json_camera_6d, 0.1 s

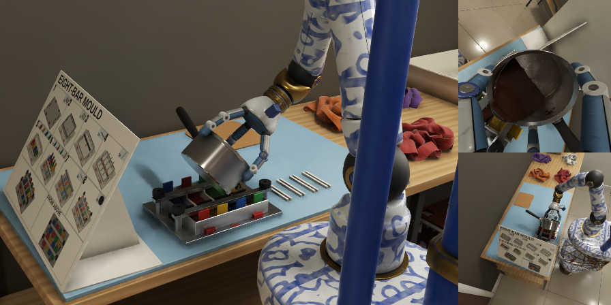R -13 1 1324, -70 69 -19, -70 -61 38, 127, tips 0 -72 147, 64 32 149, -62 31 148. Base. Camera 701, 4 -91 -41
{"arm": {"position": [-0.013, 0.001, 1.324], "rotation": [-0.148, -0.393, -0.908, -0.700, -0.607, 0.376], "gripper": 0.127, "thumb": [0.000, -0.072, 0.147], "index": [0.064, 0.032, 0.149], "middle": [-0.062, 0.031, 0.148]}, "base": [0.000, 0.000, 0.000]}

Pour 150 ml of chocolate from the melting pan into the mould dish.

{"arm": {"position": [-0.013, -0.001, 1.324], "rotation": [-0.138, -0.403, -0.905, -0.695, -0.611, 0.378], "gripper": 0.112, "thumb": [-0.001, -0.036, 0.149], "index": [0.043, 0.006, 0.151], "middle": [-0.035, 0.004, 0.148]}, "base": [0.000, 0.000, 0.000]}
